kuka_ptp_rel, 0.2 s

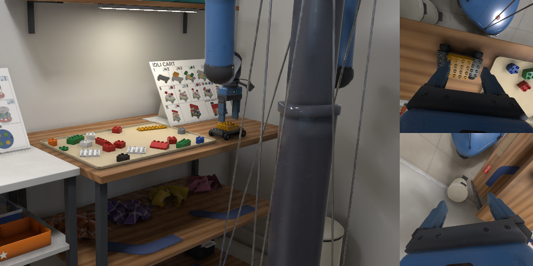R joints 20 -14 122 0 -108 0, 326 -304 145, 0 0 -100, 34 94 0, 94. L joints -32 5 92 0 -96 57, 410 13 85, 0 0 -100, -43 90 0, 71. Torso joints 845. Base. Camera -1282 786 487, 90 -35 -25, -35 -94 4

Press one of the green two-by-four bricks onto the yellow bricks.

L: PTP_REL {A1 3.10, A2 -4.60, A3 6.83, A4 0.01, A5 -2.11, A6 -0.07}
